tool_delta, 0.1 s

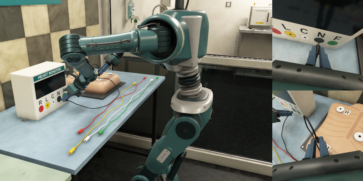R -206 408 1418, -66 69 -31, -41 1 91, 12. L -354 479 1183, -67 70 26, 36 1 93, 12. Base. Camera 538, 0 35 94, 100 -1 0

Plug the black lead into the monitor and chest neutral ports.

R492501507500500500488 L505500505500500500489 B500500500
